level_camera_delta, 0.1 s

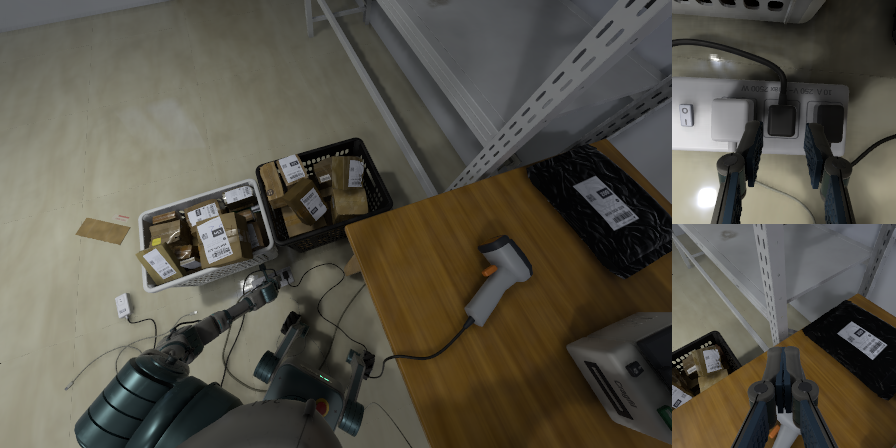R 365 151 61, 24 46 85, 96 1 -28, 0. L -307 1136 142, -14 92 36, 92 -1 39, 34. Base. Head 26 69. Camera 1241, 0 93 36, 100 0 0

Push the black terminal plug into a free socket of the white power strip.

R500501500500500500501 L505461487500500500500 B500500500
